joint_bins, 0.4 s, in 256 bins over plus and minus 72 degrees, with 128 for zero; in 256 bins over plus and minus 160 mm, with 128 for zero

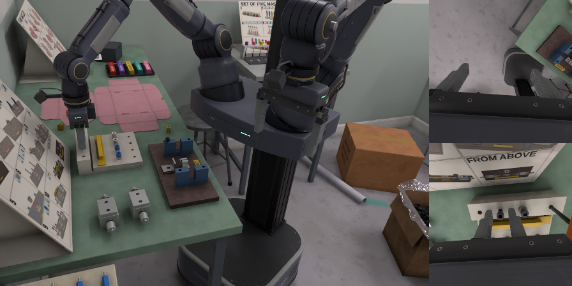R joints -4 50 -13 79 -13 50 34, 563 -240 74, 1 0 -100, -49 -87 0, 28. L joints 4 12 -1 93 -21 74 0, 433 318 287, 0 0 -100, 0 -100 0, 110. Torso joints 537. Base. Camera 994 593 633, -67 -53 -52, -66 75 7

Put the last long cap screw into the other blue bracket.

128 128 128 128 128 128 128 0 128 128 128 128 128 128 128 255 128 128 128 128
